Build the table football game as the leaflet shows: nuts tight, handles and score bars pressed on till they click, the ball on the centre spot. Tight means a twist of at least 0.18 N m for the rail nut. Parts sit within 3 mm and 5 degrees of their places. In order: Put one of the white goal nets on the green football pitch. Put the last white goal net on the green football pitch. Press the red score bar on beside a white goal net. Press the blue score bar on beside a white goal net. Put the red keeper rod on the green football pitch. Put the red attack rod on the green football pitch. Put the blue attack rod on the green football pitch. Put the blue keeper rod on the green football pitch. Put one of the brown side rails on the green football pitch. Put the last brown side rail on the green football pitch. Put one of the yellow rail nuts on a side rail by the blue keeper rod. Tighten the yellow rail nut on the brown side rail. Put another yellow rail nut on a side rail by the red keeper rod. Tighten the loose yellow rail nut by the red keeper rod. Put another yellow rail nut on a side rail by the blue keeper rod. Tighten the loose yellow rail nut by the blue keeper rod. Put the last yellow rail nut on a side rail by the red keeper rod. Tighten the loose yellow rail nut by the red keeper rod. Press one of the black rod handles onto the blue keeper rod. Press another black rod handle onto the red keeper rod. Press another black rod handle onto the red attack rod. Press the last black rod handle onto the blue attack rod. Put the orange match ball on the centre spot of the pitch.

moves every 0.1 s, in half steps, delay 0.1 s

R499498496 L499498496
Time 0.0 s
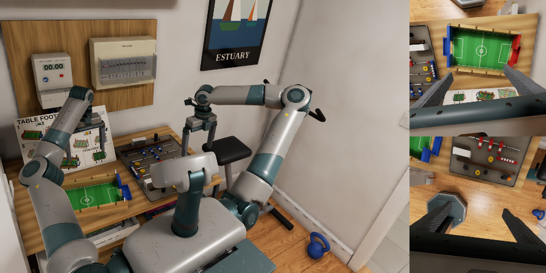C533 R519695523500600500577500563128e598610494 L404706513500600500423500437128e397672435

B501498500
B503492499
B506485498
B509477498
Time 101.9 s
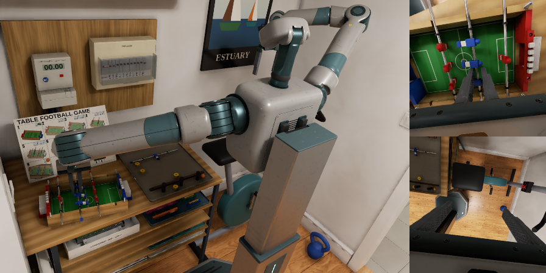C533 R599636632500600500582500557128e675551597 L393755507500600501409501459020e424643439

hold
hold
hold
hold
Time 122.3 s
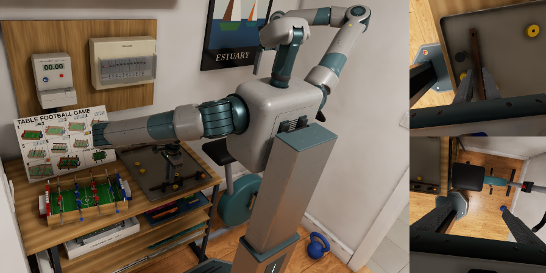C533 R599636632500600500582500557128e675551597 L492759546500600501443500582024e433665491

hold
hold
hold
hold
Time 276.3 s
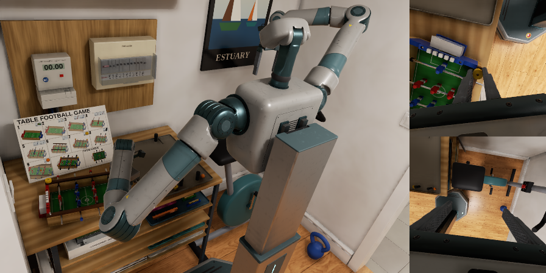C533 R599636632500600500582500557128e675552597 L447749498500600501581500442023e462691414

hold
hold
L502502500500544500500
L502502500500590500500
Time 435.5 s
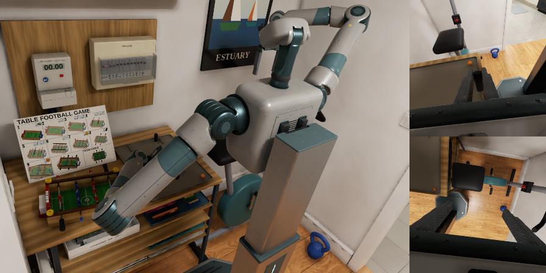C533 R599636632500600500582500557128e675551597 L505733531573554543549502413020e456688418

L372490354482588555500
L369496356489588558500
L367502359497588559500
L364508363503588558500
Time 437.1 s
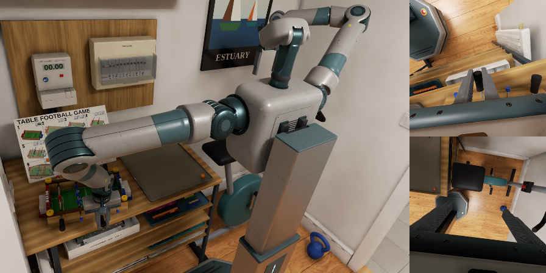C533 R599636632500600500582500557128e675552597 L433757463496599510409500458020e435620406

hold
L504500499
hold
hold
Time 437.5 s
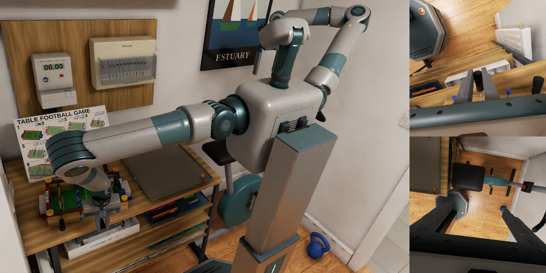C533 R599636632500600500582500557128e675552597 L433759462496599510409500458020e435623405

hold
hold
hold
hold
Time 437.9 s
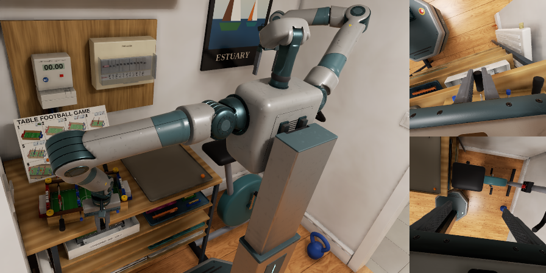C533 R599636632500600500582500557128e675552597 L433759462496599510409500458020e435623405

hold
hold
hold
hold
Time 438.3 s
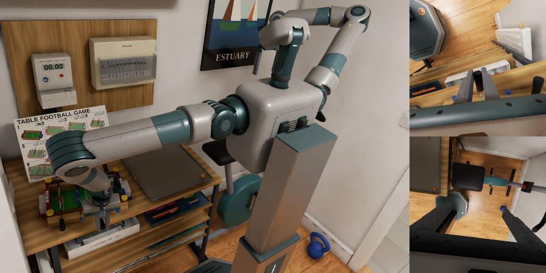C533 R599636632500600500582500557128e675551597 L433759462496599510409500458020e435623405

hold
hold
hold
hold
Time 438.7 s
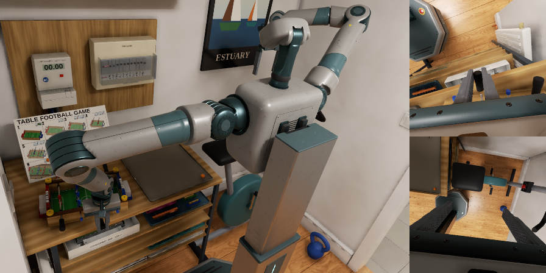C533 R599636632500600500582500557128e675551597 L433759462496599510409500458020e435623405

hold
hold
hold
hold
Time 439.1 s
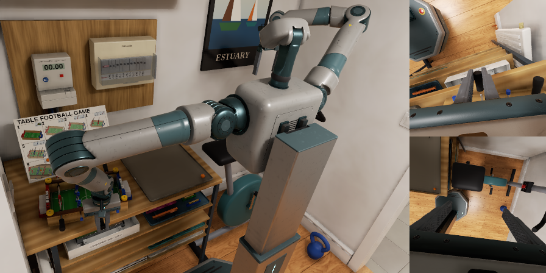C533 R599636632500600500582500557128e675551597 L433759462496599510409500458020e435623405

L502496500
L499494504500502500500
L494490511
L492492515
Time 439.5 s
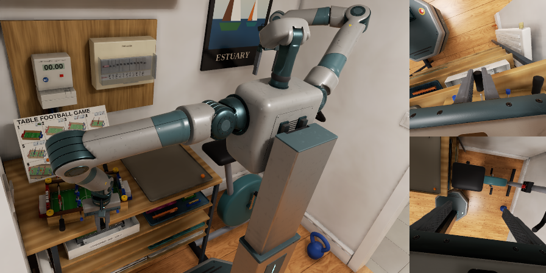C533 R599636632500600500582500557128e675551597 L433758463496599510409500459020e435623405

L493494517
L493496519
L491496522
L490498524
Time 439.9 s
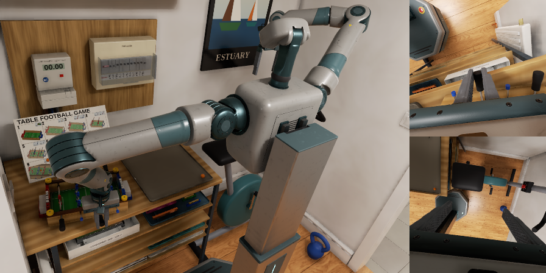C533 R599636632500600500582500557128e675552597 L431758466496599510409501459020e435624405

L491498524
L495498517
hold
hold
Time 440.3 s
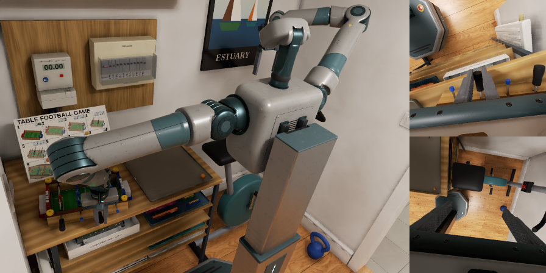C533 R599636632500600500582500557128e675552597 L430758469496599510409501459020e435627405

hold
hold
hold
L502498500
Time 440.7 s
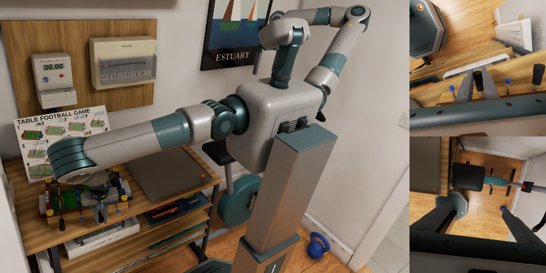C533 R599636632500600500582500557128e675551597 L429758469496599510409500459020e435628405

L502498502
hold
hold
hold
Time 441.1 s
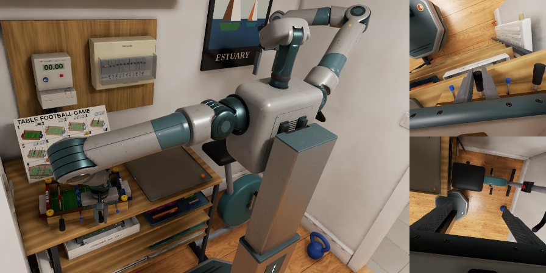C533 R599636632500600500582500557128e675552597 L429758470496599510409500459020e435628405

hold
L499496506
L496496515
L493496521
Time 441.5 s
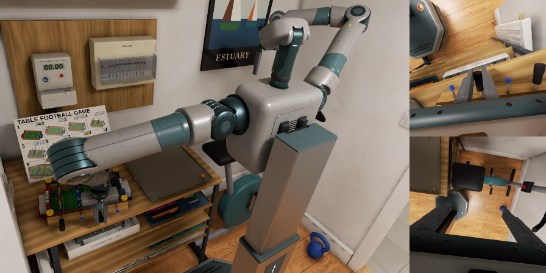C533 R599636632500600500582500557128e675552597 L429757470496599510409500459020e435628405

L493498521
L495498517
L496498513
hold
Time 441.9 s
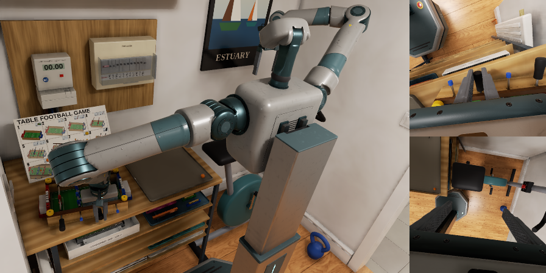C533 R599636632500600500582500557128e675552597 L428757473496599510409501459020e435631406

hold
L499498504502500502500
hold
hold
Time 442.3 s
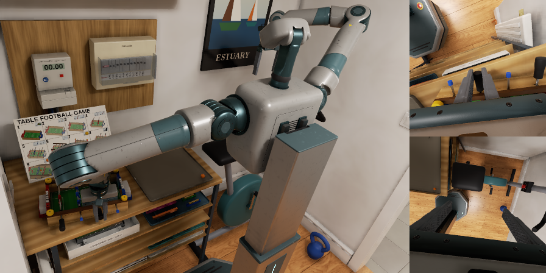C533 R599636632500600500582500557128e675551597 L428758473496599509409500459020e436632406

hold
hold
hold
L505496493
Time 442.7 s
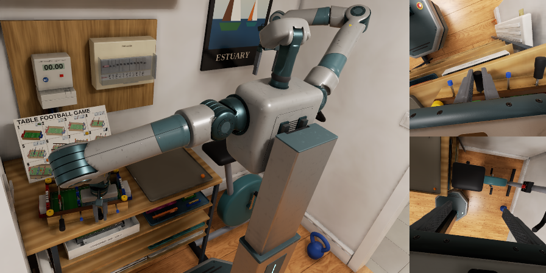C533 R599636632500600500582500557128e675551597 L428758473496599510409500459020e436632406

L511496480
L517496467
L518498461
L517496467
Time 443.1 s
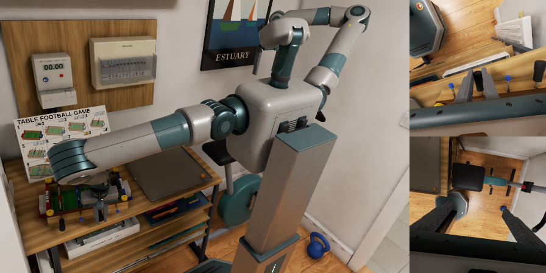C533 R599636632500600500582500557128e675551597 L429758471496599510409500459020e435629406

L512498476
hold
L505498493
hold
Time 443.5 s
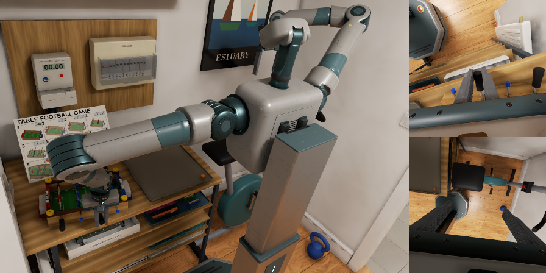C533 R599636632500600500582500557128e675552597 L431757467496599510409500459020e435625405

hold
hold
hold
hold
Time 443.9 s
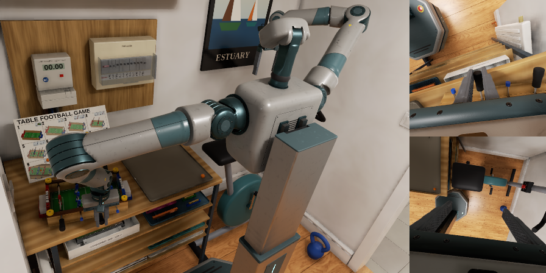C533 R599636632500600500582500557128e675551597 L431757467496599511409500459020e435625405

hold
hold
hold
hold
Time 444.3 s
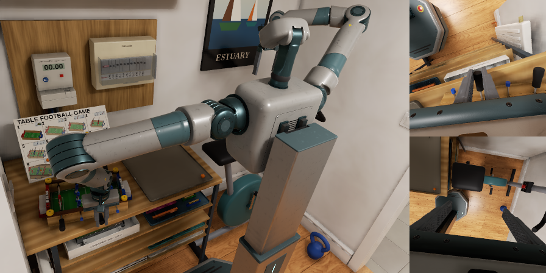C533 R599636632500600500582500557128e675552597 L431757467496599511409500459020e435625405

hold
hold
hold
hold
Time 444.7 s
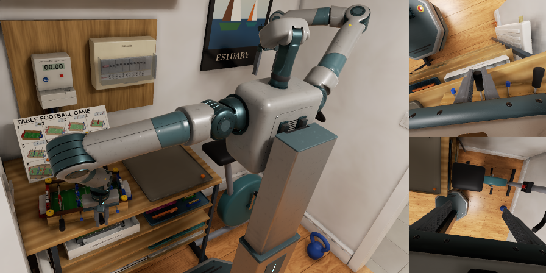C533 R599636632500600500582500557128e675552597 L431757467496599511409500459020e435625405

hold
hold
hold
hold
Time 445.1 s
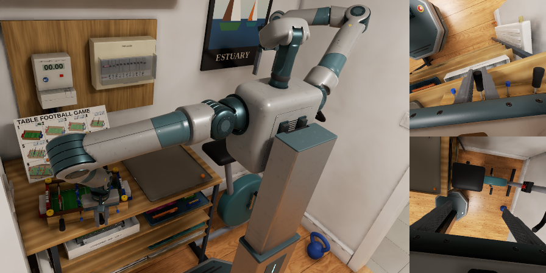C533 R599636632500600500582500557128e675552597 L431757467496599511409500459020e435625405

hold
hold
hold
hold
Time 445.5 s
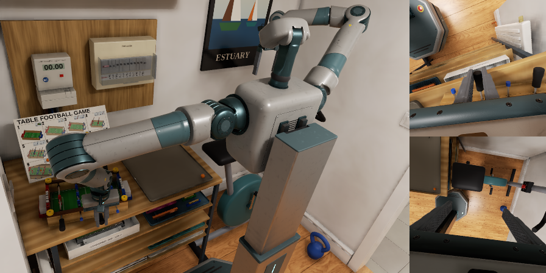C533 R599636632500600500582500557128e675552597 L431757467496599511409500459020e435625405

hold
hold
hold
hold
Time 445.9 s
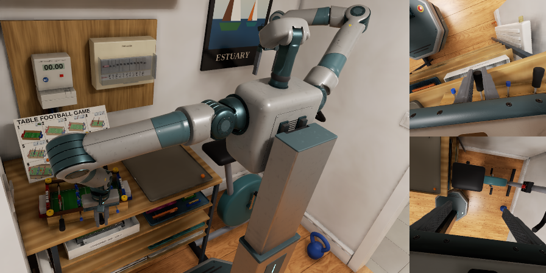C533 R599636632500600500582500557128e675552597 L431757467496599511409500459020e435625405

hold
hold
hold
hold
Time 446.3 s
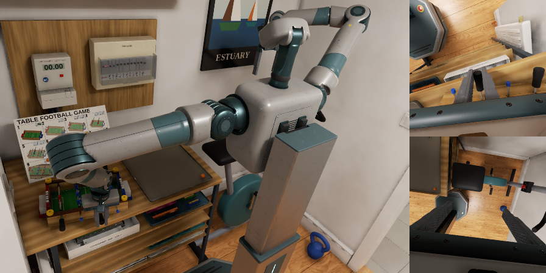C533 R599636632500600500582500557128e675552597 L431757467496599511409500459020e435625405

hold
hold
hold
hold
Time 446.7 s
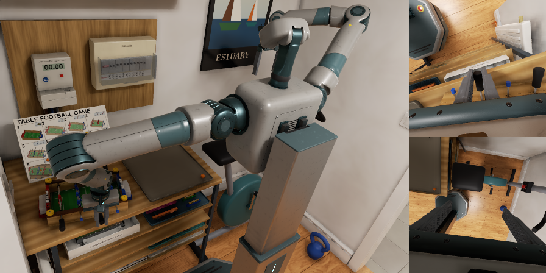C533 R599636632500600500582500557128e675552597 L431757467496599511409500459020e435625405

hold
hold
hold
hold
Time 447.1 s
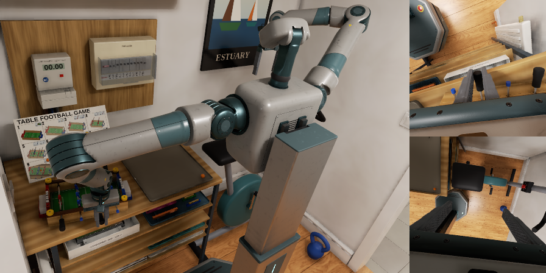C533 R599636632500600500582500557128e675552597 L431757467496599511409500459020e435625405

hold
L503498495
L500498502
L497498509
